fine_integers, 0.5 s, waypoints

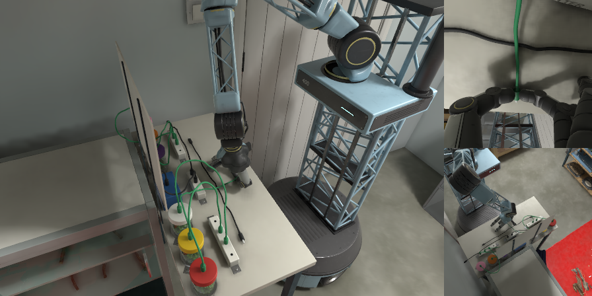R 499 33 859, -19 -7 -98, 4 -100 6, 6, tips 0 -17 158, 30 115 165, 0 12 160, -30 115 165. Camera 910 665 1678, -36 -65 -67, -88 47 1
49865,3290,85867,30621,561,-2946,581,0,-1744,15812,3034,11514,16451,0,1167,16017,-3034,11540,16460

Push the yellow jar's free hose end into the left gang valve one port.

52881,9157,91208,30149,-2690,-377,0,0,-944,15413,3034,10960,16826,0,-136,15315,-3034,11123,16729
